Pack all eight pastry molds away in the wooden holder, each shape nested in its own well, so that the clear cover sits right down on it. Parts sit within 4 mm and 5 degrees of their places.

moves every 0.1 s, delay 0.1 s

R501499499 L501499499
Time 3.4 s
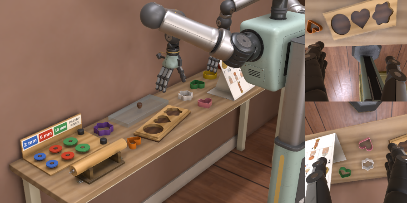C526 R589712791500600500426500433126t500425645i523574647m500574647r477574647e655611812 L522707720500600499574501567126t500576645i523426647m500426647r477426647e501609655

R501497499 L501497499
R501491500e499492500 L501491499e500492502
R501483500e499484500 L501483500e500483502
R501477499e499479500 L501476500e500479502
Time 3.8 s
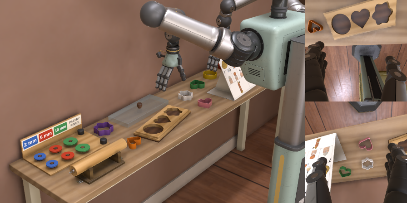C526 R589708791500600500426500433126t500425645i523574647m500574647r477574647e655608812 L522703720500600499574501567126t500576645i523426647m500426647r477426647e501605655

R502474499e500478500 L501474499e500478501
R501475499e499478500 L501475499e500478501
R501477499e499479500 L501477499e500479502
R501479499e498480500 L501478500e500479502
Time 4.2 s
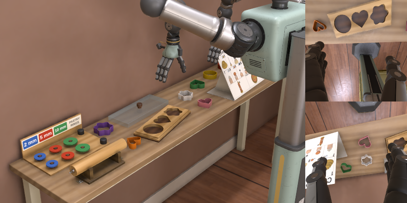C526 R590698791500600500426500433126t500425645i523574647m500574647r477574647e656600812 L522694720500600499574501567126t500576645i523426647m500426647r477426647e501598654

R501478500e499479500 L501478500e500479502
R501480500e498480500 L502480499e500480502
R501485499e497483501 L502485499e499483503
R501493499e497491501 Le499490504
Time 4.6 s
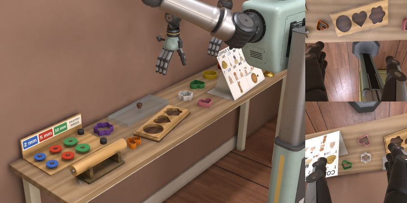C526 R590689791500600500426500433126t500425645i523574647m500574647r477574647e656591812 L523685720500600499574501567126t500576645i523426647m500426647r477426647e501589654

hold
hold
hold
L501498499
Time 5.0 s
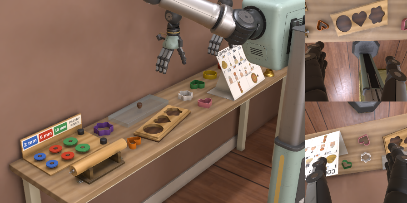C526 R589689791500600500426500433126t500425645i523574647m500574647r477574647e655588812 L522684720500600499574501567126t500576645i523426647m500426647r477426647e501586655

hold
R499499501500503500500
R496499505500506500500
R490499511500511500500
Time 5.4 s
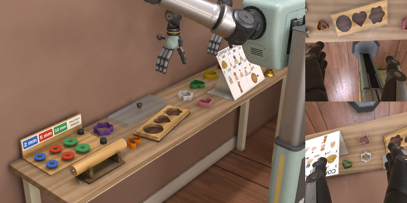C526 R589689792500600500424500435126t500425645i523574647m500574647r477574647e655588812 L523684720500600499574501567126t500576645i523426647m500426647r477426647e501586655

R485499517500516500500
R483499519500520500500
R482499521500522500500
R482499521501522500500
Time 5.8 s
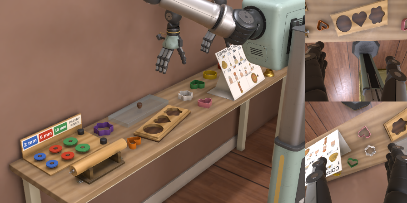C526 R581689801500600499408500460126t500425645i523574647m500574647r477574647e650591812 L522684720500600499574501567126t500576645i523426647m500426647r477426647e501586655

R481499521501522501500
R481499521500521501500e484504497
R481499521500521500500e481503495
R481498521501522500500
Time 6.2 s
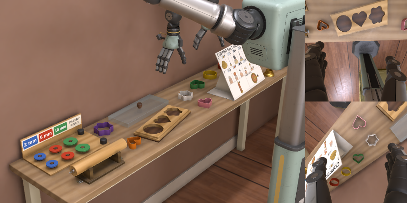C526 R574689809500600499401500488126t500425645i523574647m500574647r477574647e645592811 L522684720500600499574501567126t500576645i523426647m500426647r477426647e501586655

R481499522501522500500
R482499521500521501500e478501492
R482499521500521501500e477499490
R483498520501521500500e476504490
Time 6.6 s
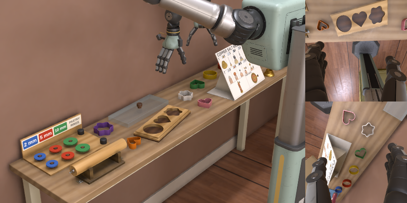C526 R565689819500600499402500521126t500425645i523574647m500574647r477574647e637594809 L522684720500600499574501567126t500576645i523426647m500426647r477426647e501586655

R485499518501519500500e477510492
R488499514501514501500e482507493
R493500508500509501500e487505495
R498499503500504500500e492503496
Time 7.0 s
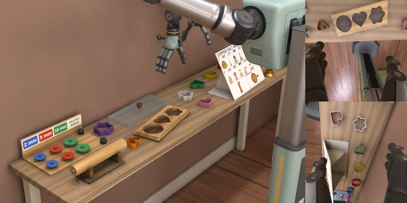C526 R558689827500600500410500544126t500425645i523574647m500574647r477574647e628595805 L522684720500600499574501567126t500576645i523426647m500426647r477426647e501586655

Re495503498
hold
hold
hold
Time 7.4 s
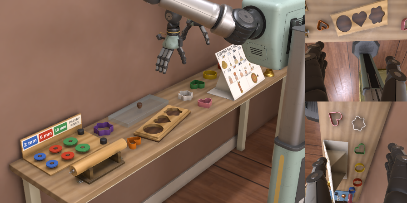C526 R558689827500600500411500546126t500425645i523574647m500574647r477574647e627596805 L522684720500600499574501567126t500576645i523426647m500426647r477426647e501586655

hold
hold
R503499499
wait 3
B500499500
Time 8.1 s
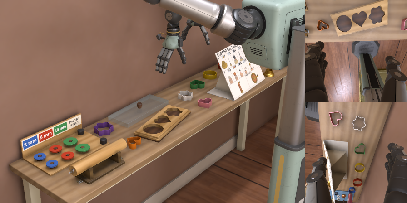C526 R558689827500600500411500546126t500425645i523574647m500574647r477574647e627596805 L522684720500600499574501567126t500576645i523426647m500426647r477426647e501586655

B501494500
B503487500
B504480500
B505473500
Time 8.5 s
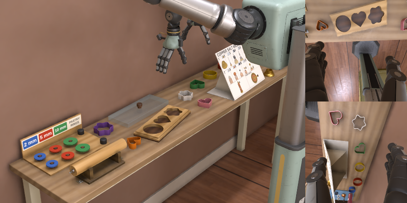C526 R559688828500600500411500546126t500425645i523574647m500574647r477574647e629596807 L523684721500600499574500568126t500576645i523426647m500426647r477426647e503586657

B507466500
B508460500
B509455500
B510451501
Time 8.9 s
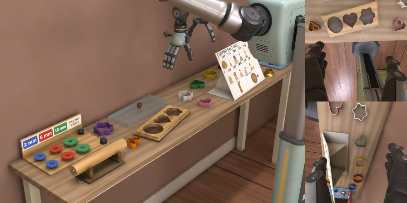C526 R568689841500600500411500546126t500425645i523574647m500574647r477574647e638596819 L533684733500600499574501567126t500576645i523426647m500426647r477426647e511586669

B511445501
B511441500
B512438500
B513433500
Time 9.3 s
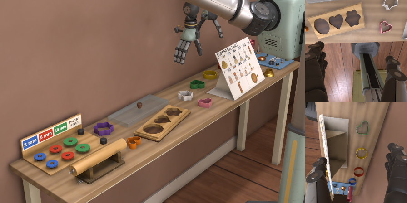C526 R582689859500600500411500546126t500425645i523574647m500574647r477574647e651596838 L546684752500600499574501568126t500576645i523426647m500426647r477426647e525586688

B514431501
B514430501
B514430500
B513429500
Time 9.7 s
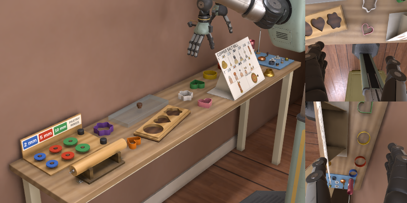C526 R600689884500600500411500546126t500425645i523574647m500574647r477574647e669596862 L565684777500600499574501568126t500576645i523426647m500426647r477426647e543586712

B514429500
B514432501
B513434500
B512435500
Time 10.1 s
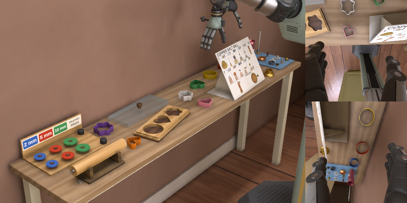C526 R619689909500600500411500546126t500425645i523574647m500574647r477574647e687596887 L583684802500600499574501568126t500576645i523426647m500426647r477426647e562586737

B512440500
B512444501
B511448501
R500499498 B509453500
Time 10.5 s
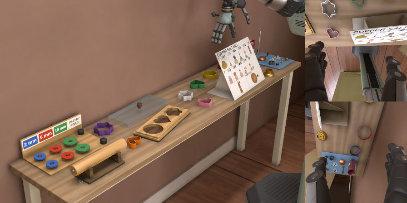C526 R635689931500600500411500546126t500425645i523574647m500574647r477574647e704596909 L600684824500600499573501568126t500576645i523426647m500426647r477426647e578586759

B508458500
B507464500
B506470500
B504478500
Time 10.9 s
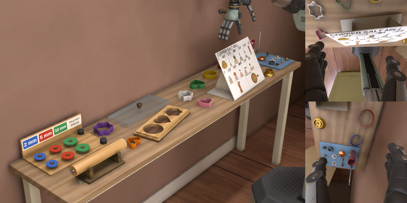C526 R646689947500600500411500546126t500425645i523574647m500574647r477574647e715596925 L611684839500600499573501568126t500576645i523426647m500426647r477426647e589586774

B503484500
B501492500
hold
hold
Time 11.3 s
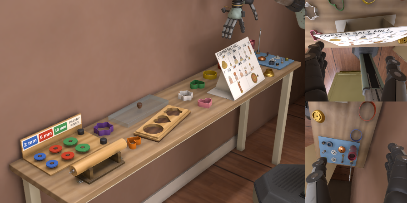C526 R651689953500600500411500546126t500425645i523574647m500574647r477574647e719596931 L615684845500600499573501568126t500576645i523426647m500426647r477426647e594586780

hold
hold
hold
hold
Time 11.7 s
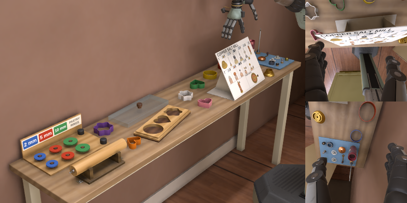C526 R650688952500600500411500546126t500425645i523574647m500574647r477574647e719596930 L614684844500600499573501568126t500576645i523426647m500426647r477426647e594586780

hold
hold
hold
R501504499t500501500i500499500m500499500r500499500
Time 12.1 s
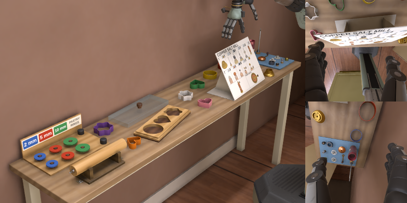C526 R650689952500600500411500546126t500425645i523574647m500574647r477574647e719596931 L615684845500600499573501568126t500576645i523426647m500426647r477426647e594586780

R502512500500499500500t500505500i500495500m500495500r500495500
R503524500500497500500t500508500i500492500m500492500r500492500
R502535500500495500500t500508500i500493500m500493500r500493500
R502544501500492500500t500506502i500498501m500498501r500498501
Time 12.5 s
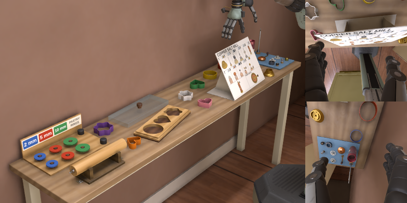C526 R650694952500600500410500544121t500429645i523568647m500568647r477568647e719599931 L615684844500600499573501568126t500576645i523426647m500426647r477426647e594586780

R502550501500489501500t500498500i500500499m500500499r500500499
R502553501500487501500t500500499i500497499m500497499r500497499e491529499
R503553501500487501500t500502498i500497499m500497499r500497499
R502553501500488501500i500498500m500498500r500498500e488538496
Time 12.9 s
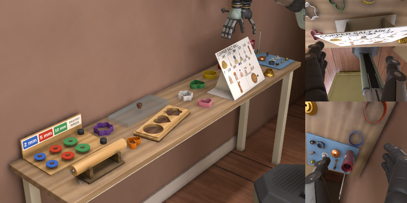C526 R651716953500600500405500530115t500432646i523565647m500565647r477565647e716611932 L615684845500600499573501568126t500576645i523426647m500426647r477426647e594586780

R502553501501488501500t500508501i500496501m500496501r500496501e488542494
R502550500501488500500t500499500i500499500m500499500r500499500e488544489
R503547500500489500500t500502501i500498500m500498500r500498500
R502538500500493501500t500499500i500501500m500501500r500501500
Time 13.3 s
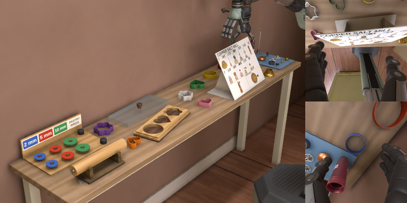C526 R651739954501600500401501511107t500437645i523561647m500561647r477561647e711628929 L615684844500600499573501568126t500576645i523426647m500426647r477426647e594586780

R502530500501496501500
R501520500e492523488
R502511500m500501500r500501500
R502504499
